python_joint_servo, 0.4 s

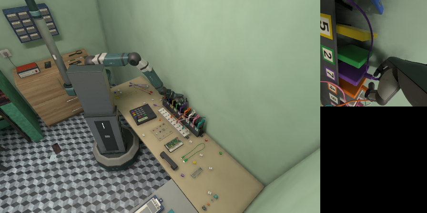R joints 101 73 75 -35 -73, -110 -737 189, -69 -54 -49, 63 -78 -3, 11, tips 18 30 106, 17 67 108, 6 44 71. Torso joints 806. Base. Camera -1114 -423 1249, 68 -6 -73, -8 -100 1
arm.servo_j([1.761, 1.277, 1.317, -0.604, -1.274])
arm.gripper.move(0.011)
arm.move_thumb(0.018, 0.030, 0.106)
arm.move_index(0.017, 0.067, 0.108)
arm.move_middle(0.006, 0.044, 0.071)
torso.move(0.806)
base.move(0.000, 0.000, 0.000)

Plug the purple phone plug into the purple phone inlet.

arm.servo_j([1.756, 1.254, 1.352, -0.618, -1.272])
arm.gripper.move(0.009)
arm.move_index(0.018, 0.064, 0.108)
arm.move_middle(0.006, 0.044, 0.074)
